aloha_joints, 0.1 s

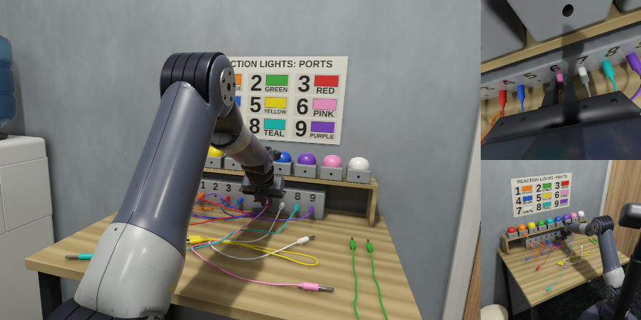R joints 5 41 72 7 23 -10, 726 -44 864, 69 -1 -73, -1 -100 0, 13. Torso joints 340. Base. Camera -175 -219 1175, 94 28 -20, 29 -96 3
[0.082, 0.718, 1.264, 0.122, 0.403, -0.166, 0.11, 0.340, 0.000, 0.000, 0.000]

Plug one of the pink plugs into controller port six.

[0.084, 0.715, 1.269, 0.140, 0.399, -0.180, 0.23, 0.340, 0.000, 0.000, 0.000]
